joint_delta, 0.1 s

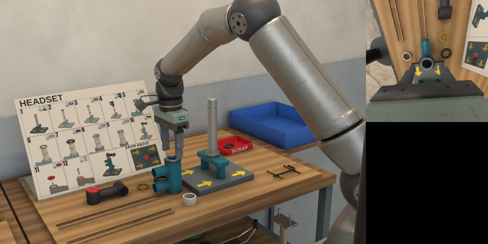R joints -28 34 -23 90 15 59 90, 589 112 140, 0 0 -100, 100 1 0, 62. Torso joints 475. Camera -395 664 581, 82 -49 -30, -52 -85 -3

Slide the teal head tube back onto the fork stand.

R502508503509504484496500
